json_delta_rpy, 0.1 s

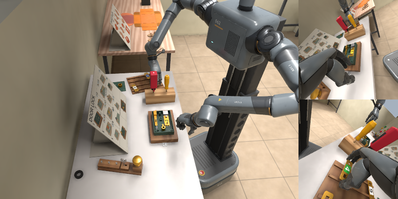R 302 -351 59, 0 -1 -100, 25 97 -1, 70, tips 17 4 124, 28 91 125, 6 92 124, -13 41 61. L 425 165 144, 1 0 -100, -18 98 0, 34, tips 17 -22 124, 26 -72 124, 6 -72 125, -13 -40 66. Base. Camera 905 698 1005, -33 -65 -69, -89 46 -1

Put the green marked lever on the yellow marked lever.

{"right": {"position": {"x": 21.1, "y": -5.8, "z": 11.6}, "rotation": {"roll": -0.1, "pitch": 0.9, "yaw": -0.2}, "grip": 0.58}}
